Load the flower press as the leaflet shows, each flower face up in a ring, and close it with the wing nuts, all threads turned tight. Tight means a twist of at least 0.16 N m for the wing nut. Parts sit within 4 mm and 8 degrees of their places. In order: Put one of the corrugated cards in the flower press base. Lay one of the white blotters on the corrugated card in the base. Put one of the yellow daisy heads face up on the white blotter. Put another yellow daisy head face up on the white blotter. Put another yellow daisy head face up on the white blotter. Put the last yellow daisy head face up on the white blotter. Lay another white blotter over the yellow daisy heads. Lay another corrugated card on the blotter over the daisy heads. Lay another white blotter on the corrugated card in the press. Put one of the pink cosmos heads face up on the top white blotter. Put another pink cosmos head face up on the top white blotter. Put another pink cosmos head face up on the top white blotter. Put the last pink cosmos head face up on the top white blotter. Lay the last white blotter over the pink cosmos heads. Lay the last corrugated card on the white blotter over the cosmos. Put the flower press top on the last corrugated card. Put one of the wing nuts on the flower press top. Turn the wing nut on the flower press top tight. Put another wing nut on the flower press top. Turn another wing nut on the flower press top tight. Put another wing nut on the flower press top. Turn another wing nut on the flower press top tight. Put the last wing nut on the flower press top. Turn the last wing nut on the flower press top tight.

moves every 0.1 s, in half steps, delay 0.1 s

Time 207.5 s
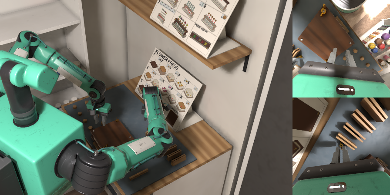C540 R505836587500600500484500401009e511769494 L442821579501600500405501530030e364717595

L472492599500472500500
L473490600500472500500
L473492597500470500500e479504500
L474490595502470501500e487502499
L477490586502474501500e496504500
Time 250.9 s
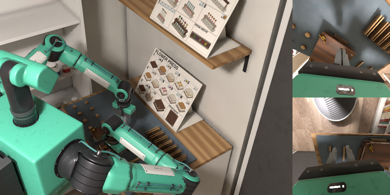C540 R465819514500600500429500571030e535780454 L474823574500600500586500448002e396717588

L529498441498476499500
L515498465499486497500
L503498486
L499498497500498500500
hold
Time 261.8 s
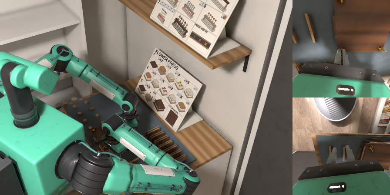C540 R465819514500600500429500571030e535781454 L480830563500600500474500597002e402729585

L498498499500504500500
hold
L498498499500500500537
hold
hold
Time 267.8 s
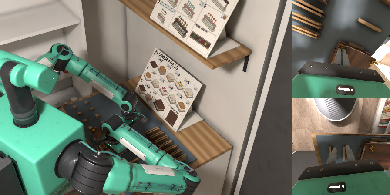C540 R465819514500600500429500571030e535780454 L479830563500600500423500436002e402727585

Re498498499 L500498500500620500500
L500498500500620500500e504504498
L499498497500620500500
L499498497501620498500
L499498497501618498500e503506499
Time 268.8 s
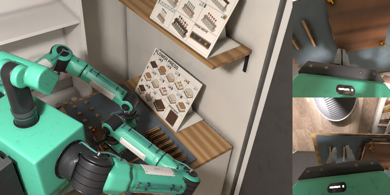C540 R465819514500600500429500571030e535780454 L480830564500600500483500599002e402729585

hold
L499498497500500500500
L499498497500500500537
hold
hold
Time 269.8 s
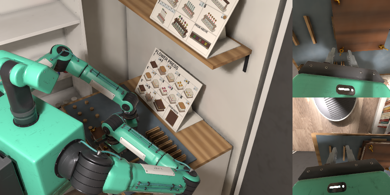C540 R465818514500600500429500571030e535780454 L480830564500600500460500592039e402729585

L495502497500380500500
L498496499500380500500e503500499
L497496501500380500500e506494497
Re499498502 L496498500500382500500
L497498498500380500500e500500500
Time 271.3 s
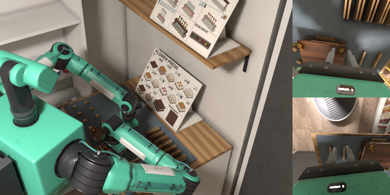C540 R465819514500600500429500571030e535779454 L479830563500600500559500419039e403726584

L498498499500380500500
L498498499500380500500e507494495
L498498499501380498500
L501498498501382498500e504496498
L498500499500382500500
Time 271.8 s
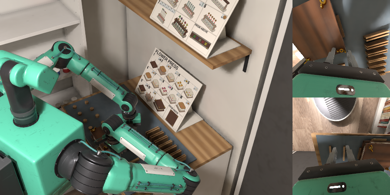C540 R465819514500600500429500571030e535779454 L480830563500600500600500508039e405723583

Re502498501 L500498500500388500500e506496497
L498498499500430500500
hold
L499498497501496498500
hold
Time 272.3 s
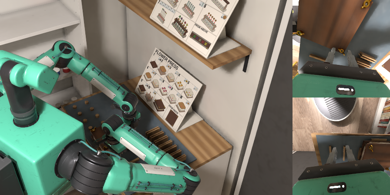C540 R465819514500600500429500571030e535779454 L480830563500600500567500574039e406722583

L498498499
hold
hold
hold
L497498501
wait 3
L498498499500500500461
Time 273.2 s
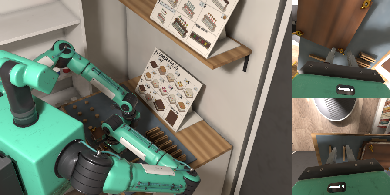C540 R465819514500600500429500571030e535779454 L480830563500600501567499574039e406722583

hold
hold
hold
hold
hold
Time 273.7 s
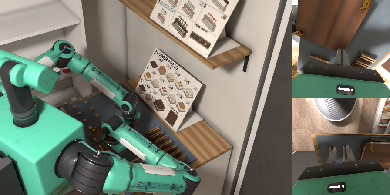C540 R465819514500600500429500571030e535779454 L480830563500600500567500574002e406722583

L499498497500528500500
L498498496500574500500e500506500
L497498498500608500500
L497498498500618500500e494512503
L497498498500618500500
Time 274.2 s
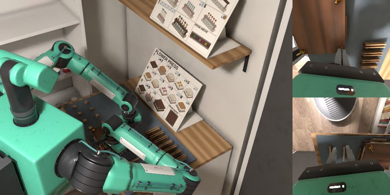C540 R465819514500600500429500571030e535779454 L480830563500600500594500535002e405723583

L495498497500620500500e499512502
L495498497500620500500
L496498500500620500500e499506502
L496498500500620500500
L495498502502618501500
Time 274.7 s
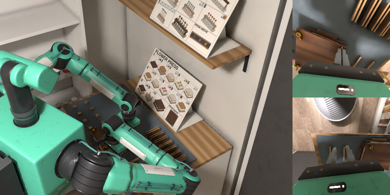C540 R465819514500600500429500571030e535779454 L479830563501600500564499423002e403725584

L495498502502618501500e500508500
L496498502502620501500
L496498502502620501500e497506501
L496498502500620500500e500508500
L496498502500620500500
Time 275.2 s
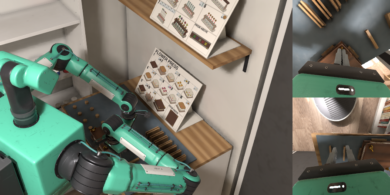C540 R465819514500600500429500571030e535780454 L479830563500600500469500405002e403727585

L496498502501618498500e503506499
L499498502501618498500
L499498502500620500500e504504498
L499498502500620500500
L499498502501620498500e500506500
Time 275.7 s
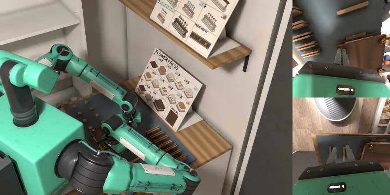C540 R465818514500600500429500571030e535779454 L480830564500600500400500498002e402728585

L498498499501620498500
L498498499501620498500e500502500
L498498499500620500500
L499498497500618500500
L499498497501592498500e500504500
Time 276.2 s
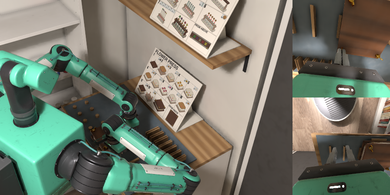C540 R465819514500600500429500571030e535779454 L480830564500600500455500589002e402729585

L499498497501546498500
hold
hold
hold
L499498497500500500537
hold
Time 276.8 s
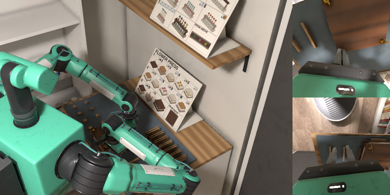C540 R465819514500600500429500571030e535780455 L480830564500600500485500599002e402729585

hold
L498498499
hold
hold
L497498501500478500500
L497498501500438500500
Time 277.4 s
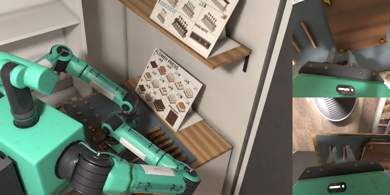C540 R465819514500600500429500571030e535780454 L480830563500600500485500599039e402729585

L498498499500410500500e504500498
L498498499500400500500
L498498499501400498500e500498500
L496500500500400500500
L497498501500402500500e500498500
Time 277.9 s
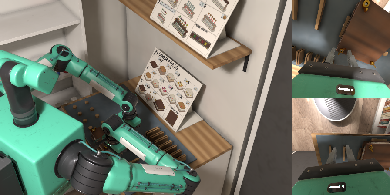C540 R465819514500600500429500571030e535780454 L480830564500600500420500560039e402729585

L497496501500400500500
L497498498500400500500e506498497
L497498498500402500500
L497500498500402500500e505498498
L497502498500400500500
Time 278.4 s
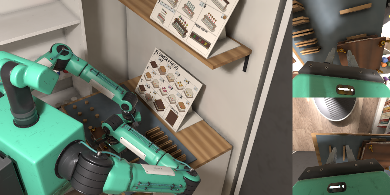C540 R465818514500600500429500571030e535779454 L479830564500600500404500471039e402727585

L498496499500422500500
L498494499500462500500
hold
hold
hold
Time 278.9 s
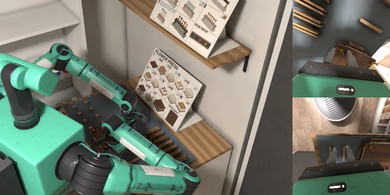C540 R465819514500600500429500571030e535781455 L479830564500600500433500426039e402727585

L499500497500500500461
hold
hold
L498496499
hold
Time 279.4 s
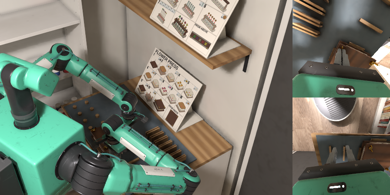C540 R465819514500600500429500571030e535781455 L479830564500600500433500426002e402727585

hold
L498498499500522500500
L498498499500562500500
L498498499500588500500e500508500
L498498499500596500500
L499498497500590500500e503502499
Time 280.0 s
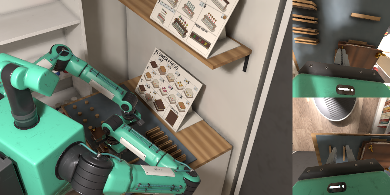C540 R465819514500600500429500571030e535781455 L479830564500600500410500457002e402728585

L497498498500578500500
L497498498500562500500
L497498498500548500500
L497498498500532500500
L497498498500516500500
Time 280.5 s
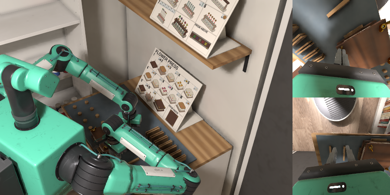C540 R465819514500600500429500571030e535782455 L480830564500600500402500518002e402729585

hold
hold
L497498498500500500528
hold
hold
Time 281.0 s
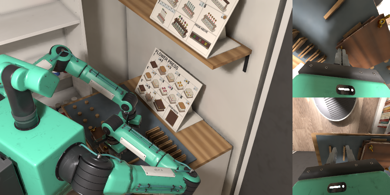C540 R465819514500600500429500571030e535782455 L480830564501600500404501527005e401729585

hold
L500494500
L496474502
L490456513
L474460545
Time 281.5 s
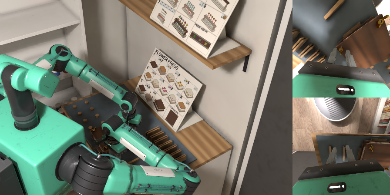C540 R465819514500600500429500571030e535782455 L479828564500600500404500528030e401728586

L458474575e449486522
L448484592e442488522
L448488597
L449490595
L449488595
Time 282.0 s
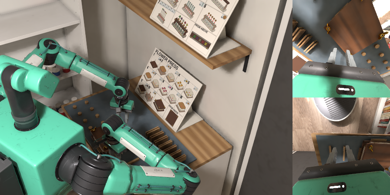C540 R465819514500600500429500571030e535782455 L469822584501600500404501528030e386724591

L447490594e452500512
L450490593e461496508
L455488585
L460490571
L473492547
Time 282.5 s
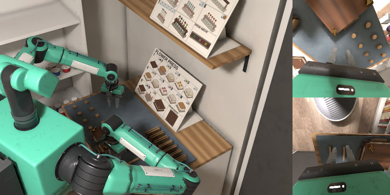C540 R465819514500600500429500571030e535782455 L456819609501600500404501528030e373724594

L487496523
hold
hold
L499498497
hold
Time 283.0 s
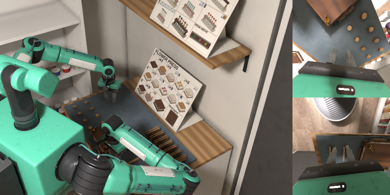C540 R465819514500600500429500571030e535782455 L452818616500600500404501528030e370725595

hold
hold
hold
hold
hold
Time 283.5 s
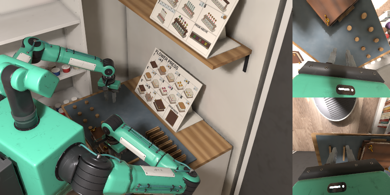C540 R465819514500600500429500571030e535782455 L452818616500600500404500528030e370725595

hold
hold
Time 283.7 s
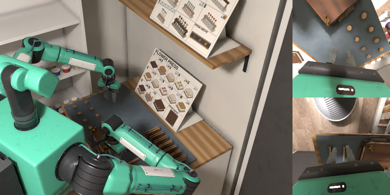C540 R465819514500600500429500571030e535782455 L452818616500600500404500528030e370725595

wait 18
L499498497
done
